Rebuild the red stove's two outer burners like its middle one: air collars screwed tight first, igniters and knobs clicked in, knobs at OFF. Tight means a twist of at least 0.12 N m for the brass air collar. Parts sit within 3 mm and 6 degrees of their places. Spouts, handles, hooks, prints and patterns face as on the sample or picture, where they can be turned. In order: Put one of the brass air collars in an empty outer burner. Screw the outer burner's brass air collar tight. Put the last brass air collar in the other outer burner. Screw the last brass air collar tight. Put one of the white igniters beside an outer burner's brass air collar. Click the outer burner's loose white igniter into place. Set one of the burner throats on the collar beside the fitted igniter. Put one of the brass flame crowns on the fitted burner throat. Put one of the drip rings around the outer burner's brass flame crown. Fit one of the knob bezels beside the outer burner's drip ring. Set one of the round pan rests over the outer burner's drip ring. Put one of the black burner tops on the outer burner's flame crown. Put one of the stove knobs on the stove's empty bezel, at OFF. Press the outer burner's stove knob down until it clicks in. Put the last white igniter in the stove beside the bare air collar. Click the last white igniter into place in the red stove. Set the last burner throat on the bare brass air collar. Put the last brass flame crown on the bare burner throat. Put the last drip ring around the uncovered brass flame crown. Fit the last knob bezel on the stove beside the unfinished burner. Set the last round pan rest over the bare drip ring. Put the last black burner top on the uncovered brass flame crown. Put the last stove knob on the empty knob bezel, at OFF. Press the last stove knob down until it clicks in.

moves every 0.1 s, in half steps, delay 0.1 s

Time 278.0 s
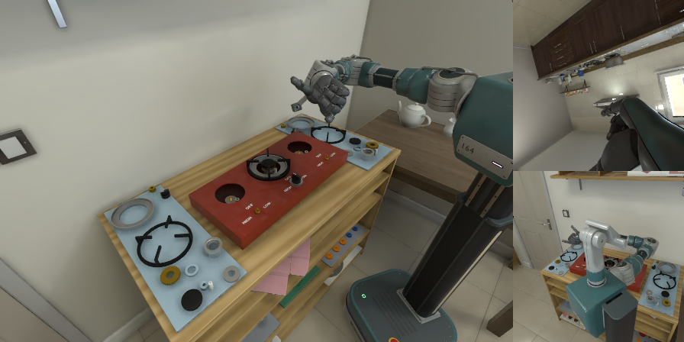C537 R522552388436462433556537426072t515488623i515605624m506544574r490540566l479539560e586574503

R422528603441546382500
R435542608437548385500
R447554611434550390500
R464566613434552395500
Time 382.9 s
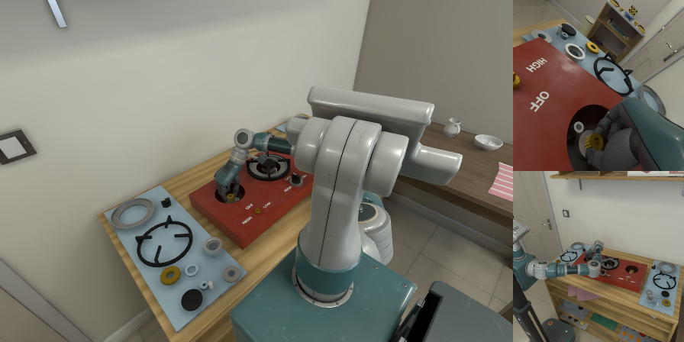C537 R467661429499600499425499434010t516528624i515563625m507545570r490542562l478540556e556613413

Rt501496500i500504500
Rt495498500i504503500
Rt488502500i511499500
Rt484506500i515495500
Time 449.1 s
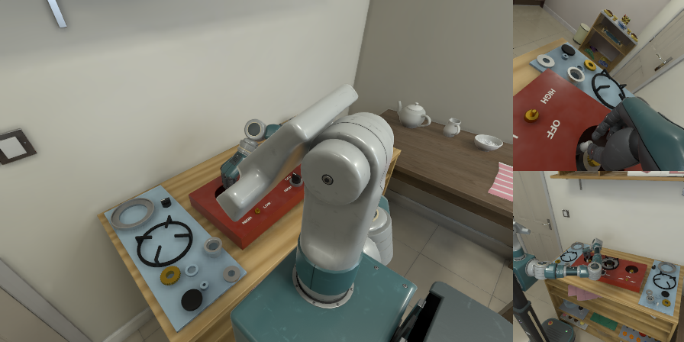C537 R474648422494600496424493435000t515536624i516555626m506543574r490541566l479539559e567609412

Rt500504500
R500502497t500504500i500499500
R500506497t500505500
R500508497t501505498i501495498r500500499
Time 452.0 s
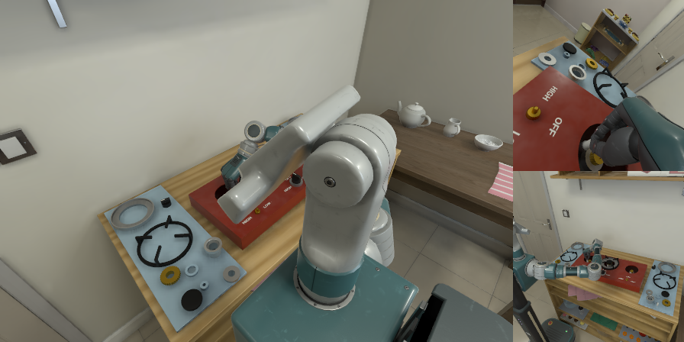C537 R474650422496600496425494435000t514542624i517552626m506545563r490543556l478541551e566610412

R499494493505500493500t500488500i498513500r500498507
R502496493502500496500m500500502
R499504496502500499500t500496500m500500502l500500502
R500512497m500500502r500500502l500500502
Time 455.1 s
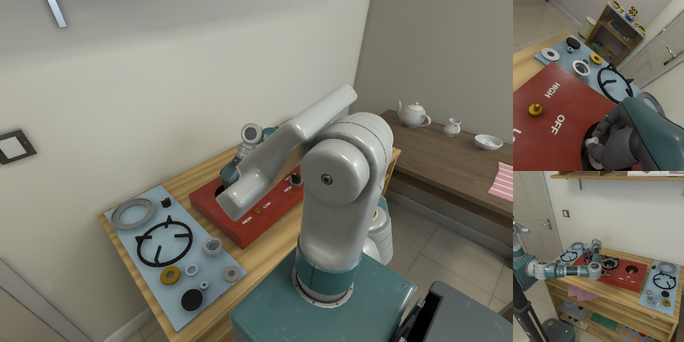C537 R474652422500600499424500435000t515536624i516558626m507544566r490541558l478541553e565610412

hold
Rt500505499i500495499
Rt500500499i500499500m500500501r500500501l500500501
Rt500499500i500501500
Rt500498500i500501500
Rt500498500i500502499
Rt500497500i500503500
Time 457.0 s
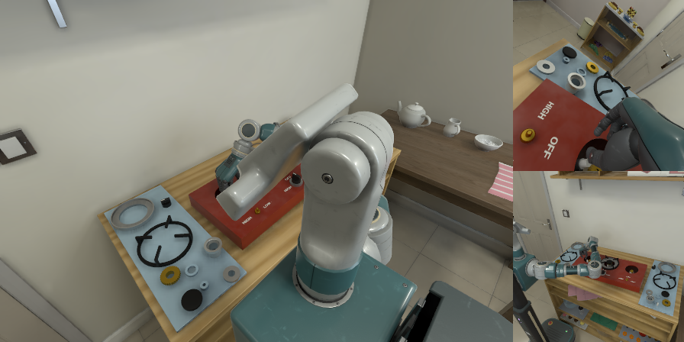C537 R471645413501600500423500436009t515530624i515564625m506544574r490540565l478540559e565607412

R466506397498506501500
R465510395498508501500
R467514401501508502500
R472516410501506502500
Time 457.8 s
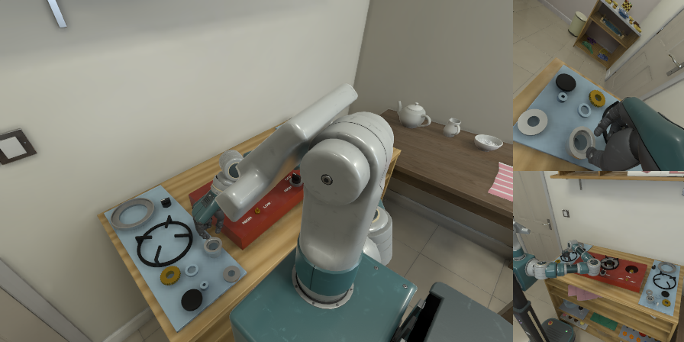C537 R459650377500600501418501443009t515530624i515564625m506544574r490540566l479539560e554611414

hold
R500500497
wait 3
Rt500496501i500506502m500500505
Rt500483503i501518503m499504522
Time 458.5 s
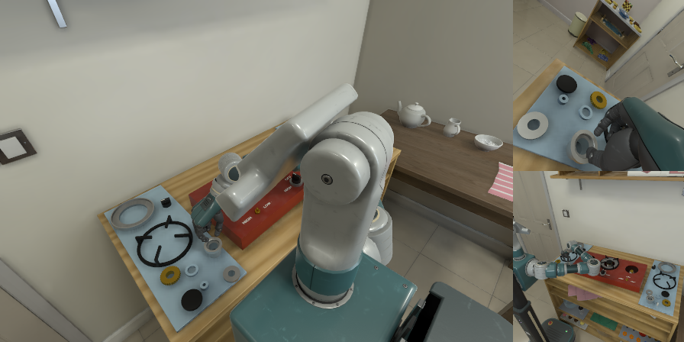C537 R458651376500600501418500443009t515530624i515564625m506544574r490540566l479539560e554611414

Rt500469501i503530501m499527543
Rt500464498i507533498m499552545
Rt500474496i506524497m501552528
Ri505513497m501538508
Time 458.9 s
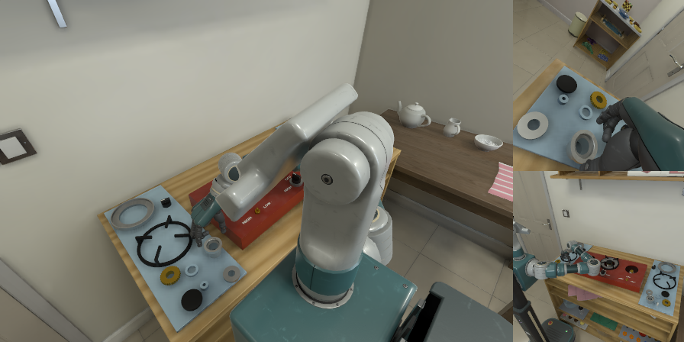C537 R458651376500600501418500443063t515502626i519593627m505567618r490540566l479539560e554611414

Rm501518500
Rm501508499
R500500497t500503501i500495501m500497499
R499502498t500509501i500489501m500490499
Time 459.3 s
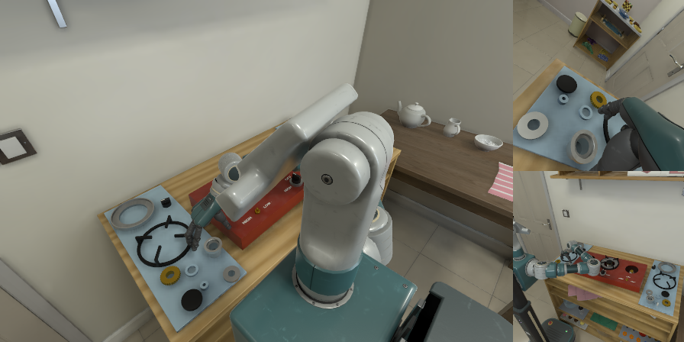C537 R458651376500600501418500443096t515488623i523606624m506605626r490540566l479539560e554611414

R499506498t500511501i500488501m500488500
R499510498500502503500t500512500i500488500m500487500
R499514498t500509500i500495500m500494500e507498499
R500516497t500504500i500496500m500495500e504500499
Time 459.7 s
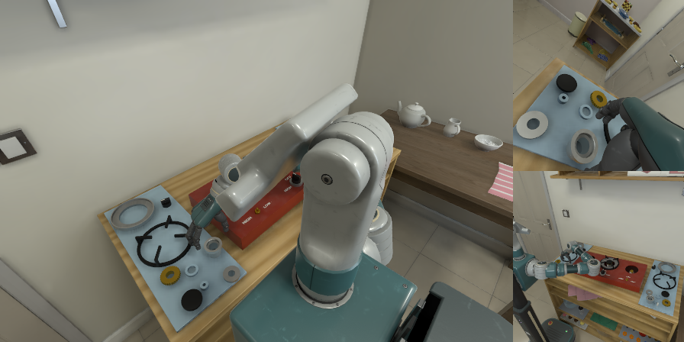C537 R458652376499600500418499443078t515500624i523593626m506593625r490540566l479539560e554612414

R499514498t500504500
R500512497t501510500i500495500m500495500r500500498l500500498
R500506497t500502500i500499500m500499500r499500500l500500499
Rt500498500m500501500r500500501
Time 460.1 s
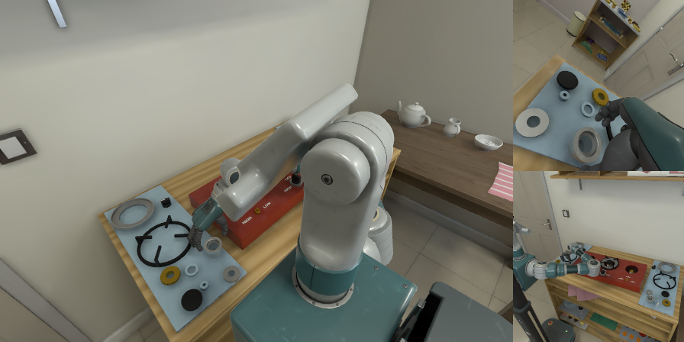C537 R458655376499600500417499444065t515507624i523588626m506587625r490540566l479539560e555612413

Rr500500501l500500501
R499500496
hold
R500500497
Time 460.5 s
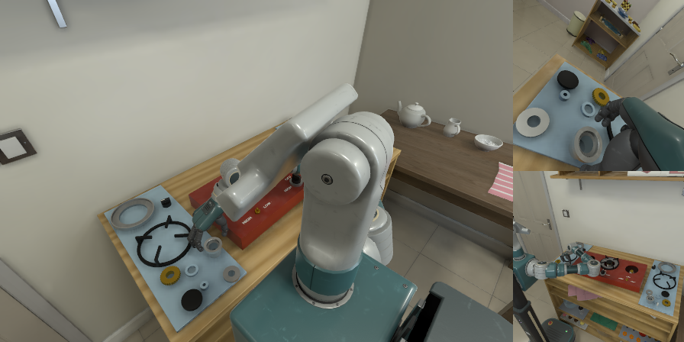C537 R458655376499600500417499444067t515506624i523588626m506588625r490540566l479539560e555612413

hold
R500502497
R500504497
R500506497
R500508497
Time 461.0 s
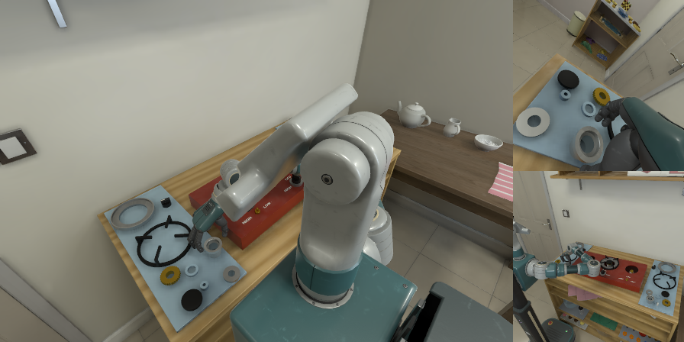C537 R458656376499600500417499444067t515506624i523588626m506588625r490540566l479539560e555613413

R500510497
R500510497
R500510497
R500510497
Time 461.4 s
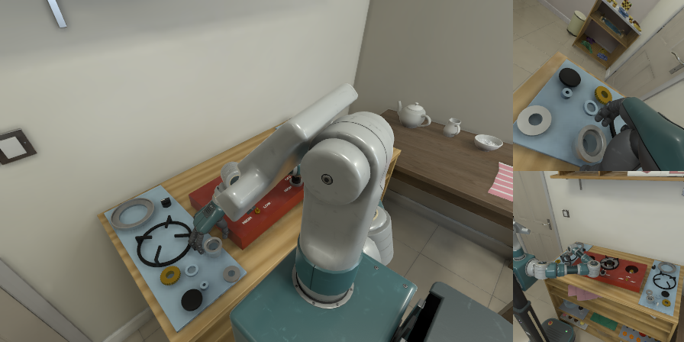C537 R458659376499600500417499444067t515506624i523588626m506588625r490540566l479539560e555614413

R500510497
R499508496
R499506496
hold
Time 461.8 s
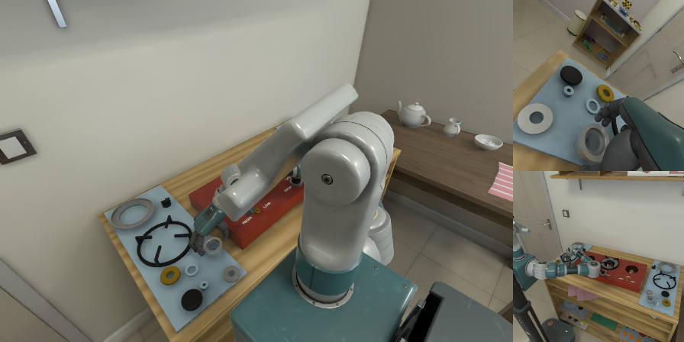C537 R458661376499600500417499444067t515506624i523588626m506588625r490540566l479539560e555615413

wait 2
Rt500505500i500496500m500495500
hold
Ri500496500m500495500
Rt500504500i500495500m500495500
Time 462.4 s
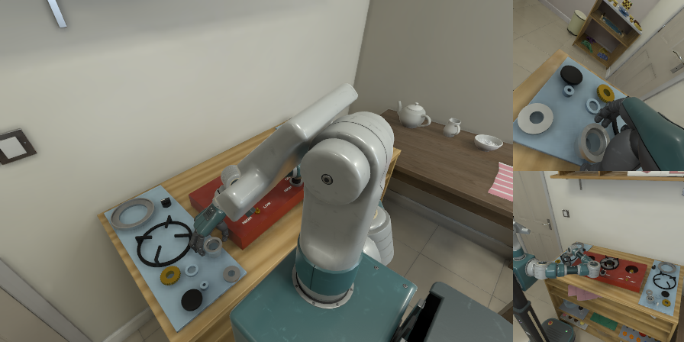C537 R458661376499600500417499444061t515509625i523585625m506585625r490540566l479539560e555615413

Rt500504500m500495500
Rt500504500i500495500m500495500
Rt500504500i500495500m500495500
Rt500499500i500495500m501500500
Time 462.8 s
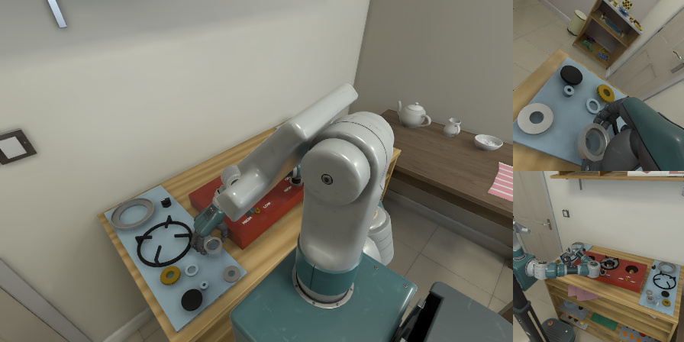C537 R458661376499600500417499444051t515512625i523579626m506579625r490540566l479539560e555615413

Rt500503500i500499500m500499500
Rt501509499i500498499m500497499r500500498l500500498
Rt501516498i500496499m500494498r500500497l501500497
Ri500494499m500493498r500500497
R500492497t501515498i499492499m500492498r500500497l501501497
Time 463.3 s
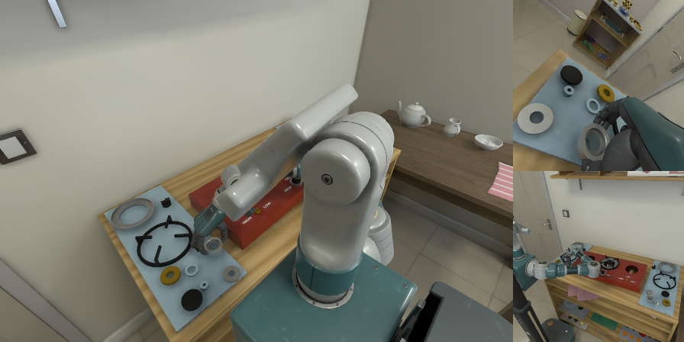C537 R458661376499600500417499444050t515514624i524579625m506579625r490540565l479539558e555615413

R500480497r500500497
R501460502499498498500r500500497l500500498
R502438509t500515498m500492499r500500497l500500498
R504424527500498500500
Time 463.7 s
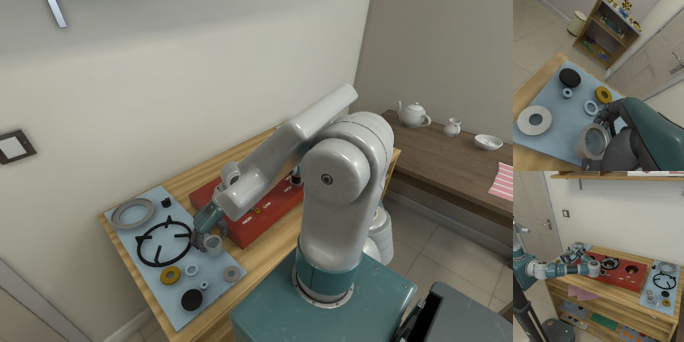C537 R458657376499600500418499443049t515514624i523578625m506578625r490540561l479540555e555613413

R508426552500496500500r500501497l500501498
R511440575500494500500
R516456590500494500500e520480499
R516472597500496500500r500501498l500501499e517484499
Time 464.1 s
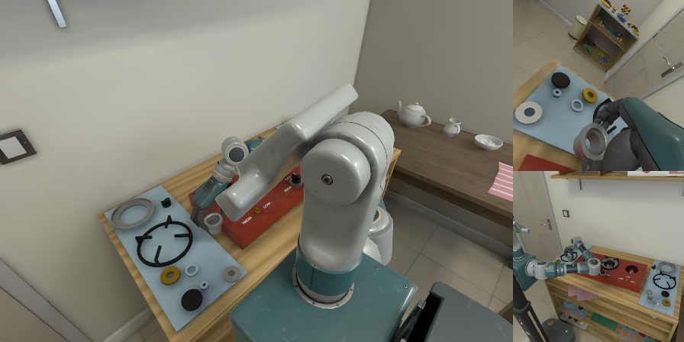C537 R460642387499600500419499441049t515514624i523578625m506578625r490541558l479540553e557608414

R516482600502496499500
R517492602502494499500
R517500602r499501499l500501499
R517508592500496500500
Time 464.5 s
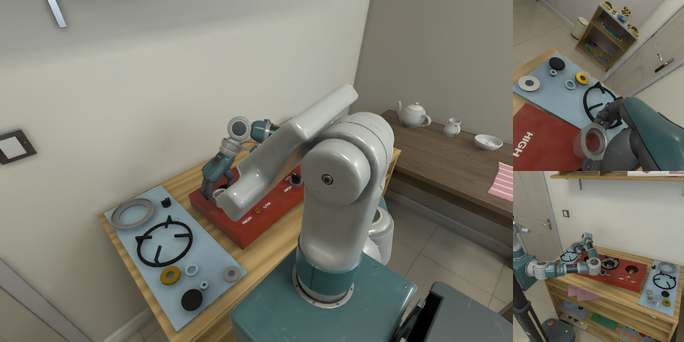C537 R464637410499600500422499438049t515514624i523578625m506578625r490542556l478541552e559606414

R514512578
R509520557502496499500
R505532529
R502538509
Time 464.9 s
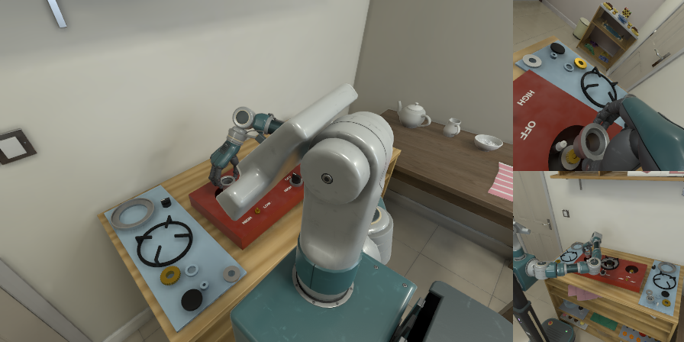C537 R467640428499600499423499436049t515514624i523578625m506578625r490542556l478542551e556607414

R502532499e506506498
R500522497
hold
hold
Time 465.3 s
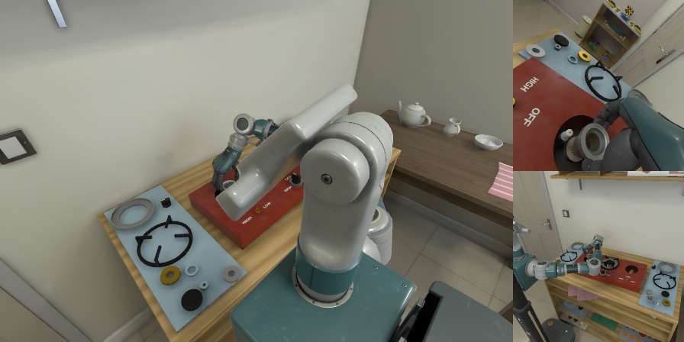C537 R467647429499600500424499435049t515514624i523578625m506578625r490542556l478542551e556609414

hold
R499500496
R499502496
R499506496
R499508496
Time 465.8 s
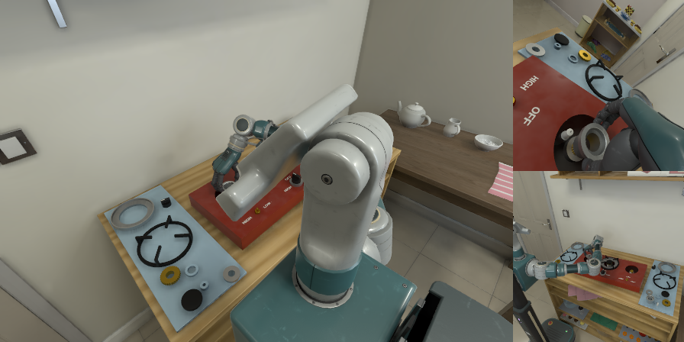C537 R467648429499600500424499435049t515514624i523578625m506578625r490542556l478542551e556609414

R499508498
R499508498
R499508496
R499508496
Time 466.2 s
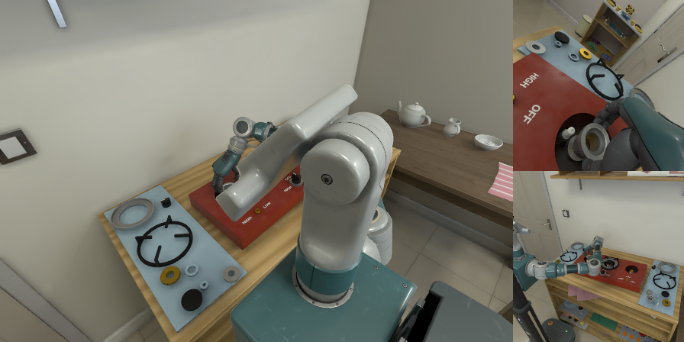C537 R467650429499600500424499435049t515514624i523578625m506578625r490542556l478542551e556610414

R500508497
R500508497
R500508497
R500508497
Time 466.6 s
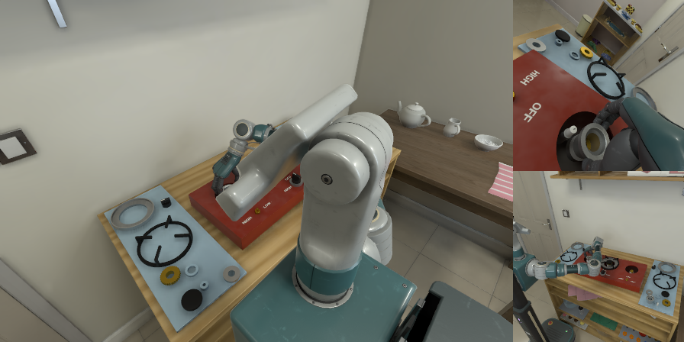C537 R467652429499600500424499435049t515514624i523578625m506578625r490542556l478542551e556611414

R500508497
R500506497
R500504497
hold
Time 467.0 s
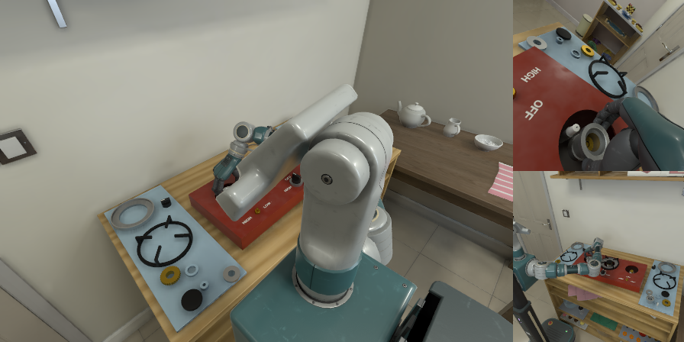C537 R467654429499600500424499435049t515514624i523578625m506578625r490542556l478542551e556611413

hold
Rt501511499i500494500m500494499
Rt500504500i500498500m500498500
Rt500499500i500501500m500501500
Rt500499500i500502500
Rt500499500i500502500m500502500
Rt500498500i500503500m500503500
Rt500495500i500505500m500507500r500499502l500499501
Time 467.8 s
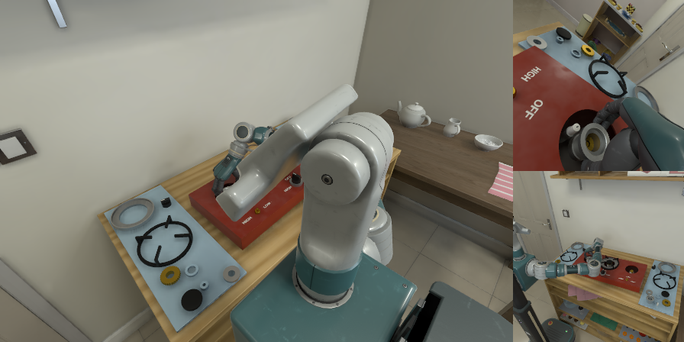C537 R467655429499600500424499435053t515512624i524580625m506580625r490542556l478542551e556611413

Rt500495500i500506500r500497503l500500503
Rr500499506l500499504
Rr500499504l501498506
hold
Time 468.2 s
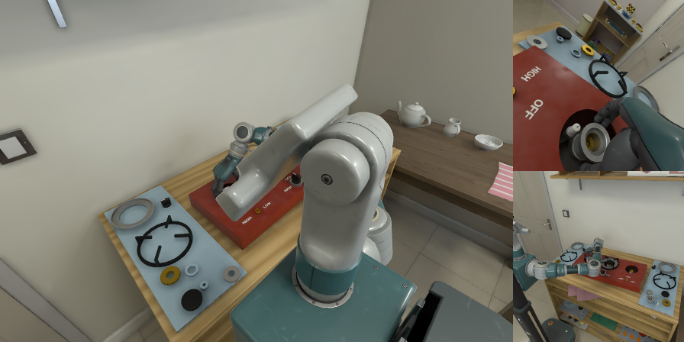C537 R467655429499600500424499435064t515507624i524586625m506586625r490540559l478542553e556611413

R500486497r500500502l500499502
R499472496r500500502l500500502
R493462485
R485460468r500500502
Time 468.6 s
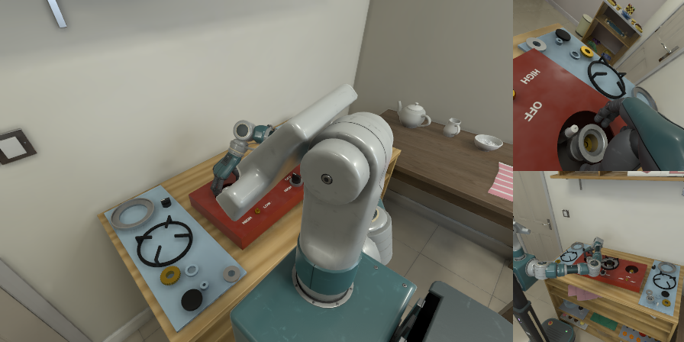C537 R467652429499600500424499435065t515507624i524587625m506586625r490540563l478540558e556611414

R472470443500496500500r500500502
R461480419501492502500r500500502e480494503
R452490405500488500500l501499501e474496503
R451498401500488500500r500500501
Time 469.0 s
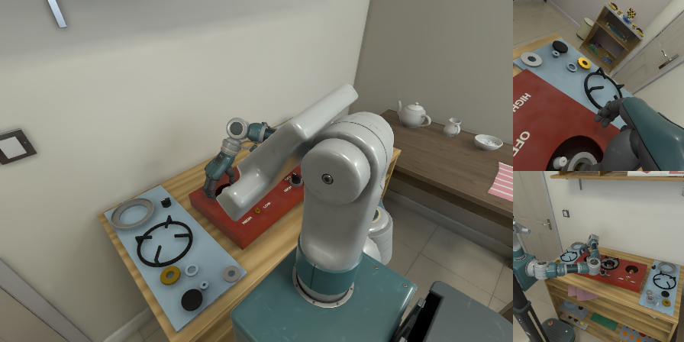C537 R461646418499600500426499433065t515507624i524587625m506586625r490540565l478540559e554609414

R451504401500488500500
R451506401500490500500
R450510402500490500500
R450514402500488500500e443508497
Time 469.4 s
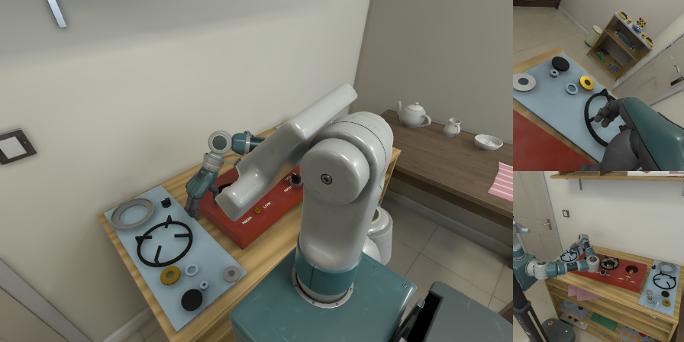C537 R450646397500600500432500427065t515507624i524587625m506586625r490540566l479539560e544610415

R451518401498488501500e438510493
R453520402500488503500e438512490
R454526404501488502500
R454530407500490500500
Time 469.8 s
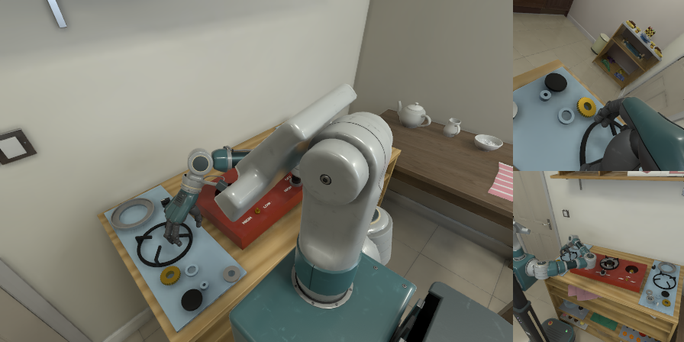C537 R439650376499600500439500421065t515507624i524587625m506586625r490540566l479539560e530612413

R458538416500492500500
R465542431498492501500
R479538455
R490528478501498502500
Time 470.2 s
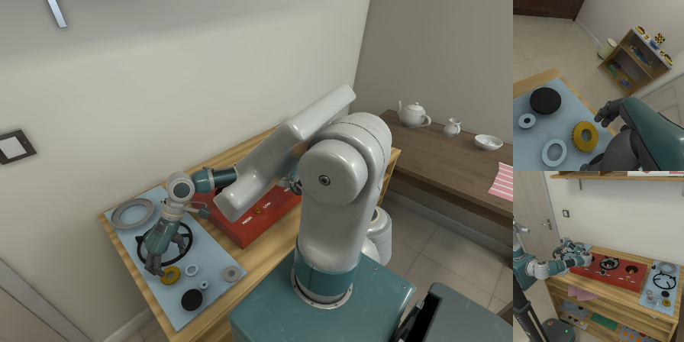C537 R430658358500600500444500417065t515507624i524587625m506586625r490540566l479539560e516617408

R498514491
hold
hold
hold
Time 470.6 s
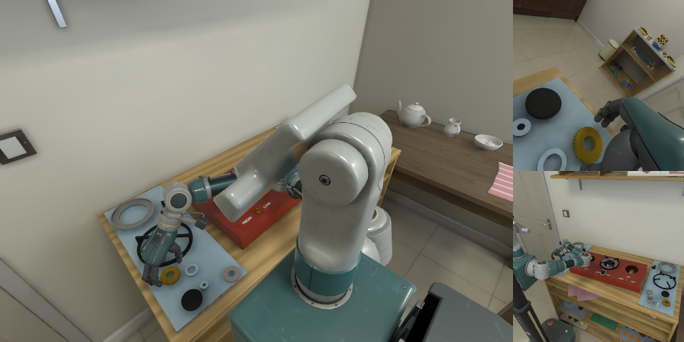C537 R429662356499600500445500416065t515507624i524587625m506586625r490540566l479539560e514619407

R499502498
R499504498
R500508497499500498500
R500510497
R500510497
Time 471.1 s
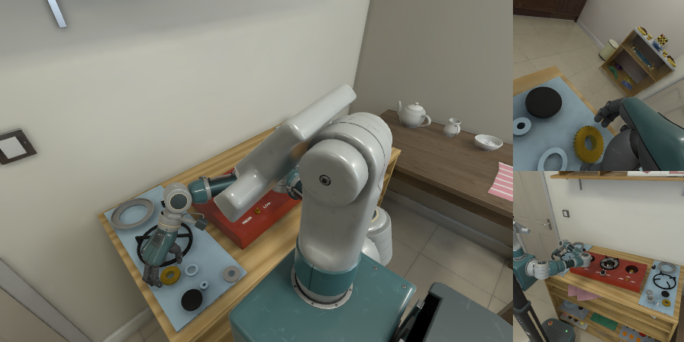C537 R428663356500600500445499416065t515507624i524587625m506586625r490540566l479539560e514620407

R500510497
R500510497
R500510497
R500510497
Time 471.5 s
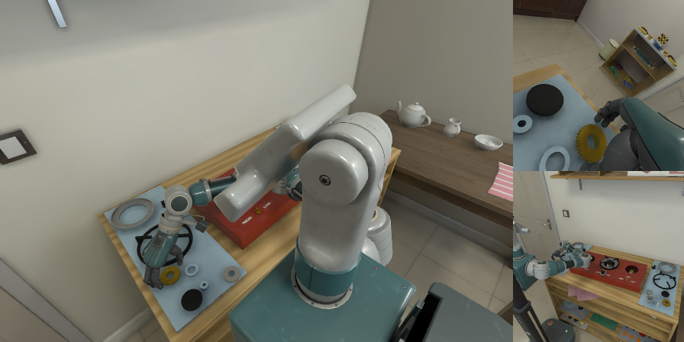C537 R428666356500600500445499416065t515507624i524587625m506586625r490540566l479539560e515621407

R500508497
R500506497
hold
hold
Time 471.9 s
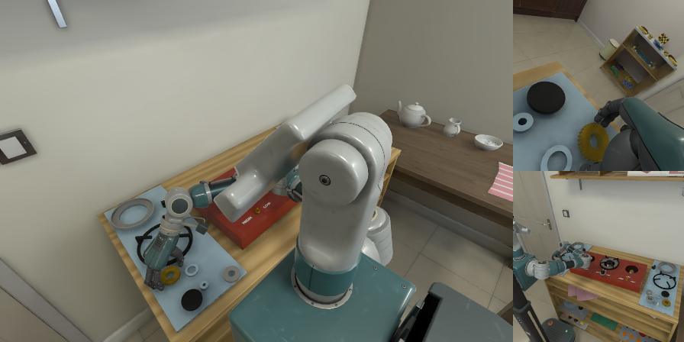C537 R428668356500600500445499416065t515507624i524587625m506586625r490540566l479539560e515622406

hold
Rt500505500i500495500m500495500
hold
Rt500505500i500495500m500495500
Rt500504500i500495500m500495500
Rt500504500i500495500m500495500
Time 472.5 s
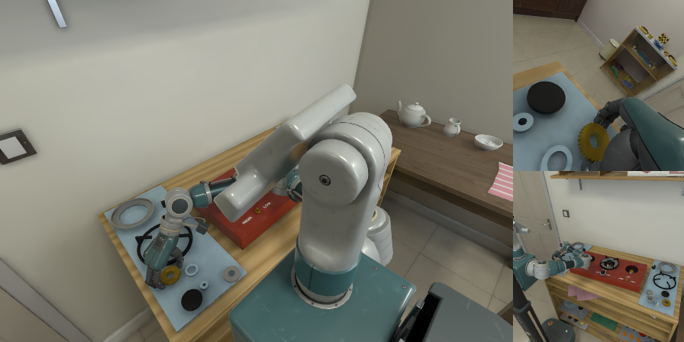C537 R428668356500600500445499416056t515511624i524582625m506582625r490540566l479539560e515622406

Rt500504500i500495500m500495500
Rt500500499i500499500m500499500
Rt500506500i500498500m500498499r500500499l500500499
Rt501512499i499496500m500495499r500500497l501500497
Rt501516498i499494499m500494498
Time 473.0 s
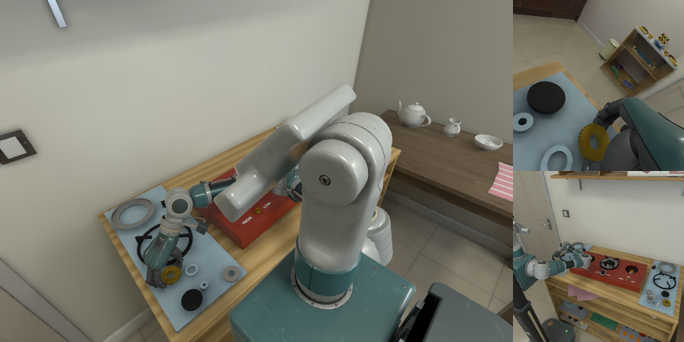C537 R428668356500600500445499416050t515513624i524578625m506578625r490540565l479539560e515622406

R500492497t501514498r500500497l501500497e500490503
R500480497t501515498i499491499m500491498r500500497l501500497
R504458505500502500500
R510436515500504500500r500500497l500500498
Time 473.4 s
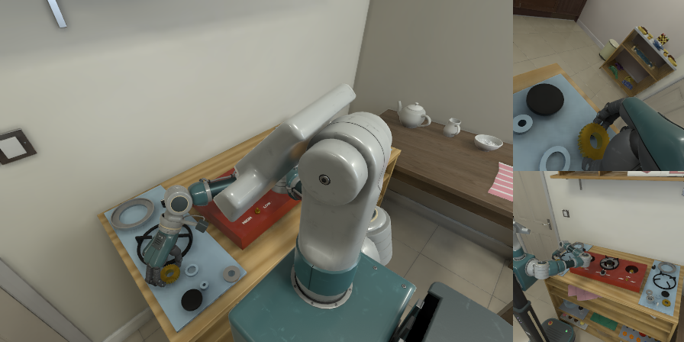C537 R429665356500600499445499416048t515515624i524578625m506578625r490540561l479539556e515621407

R519422536501506502500t500515498r500501497l500500498
R531426558500510500500
R540438573500510500500r500501498l500501498e556468522
R545454582500510500500e565472520
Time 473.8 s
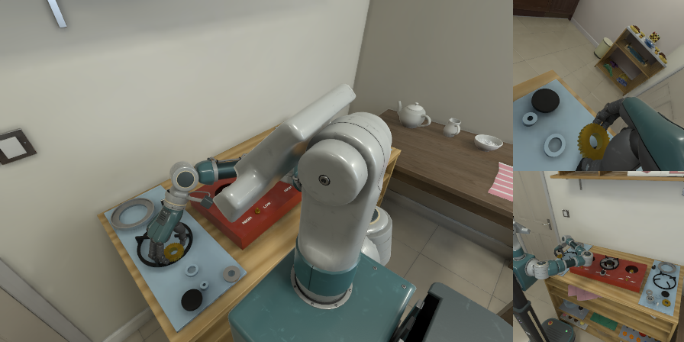C537 R434649366499600499440499420048t515515624i524577626m506578625r490540558l479539553e521614411

R546466586500510500500
R547478591502512499500r500501499l500501499
R548486592502512499500
R551490592499510498500
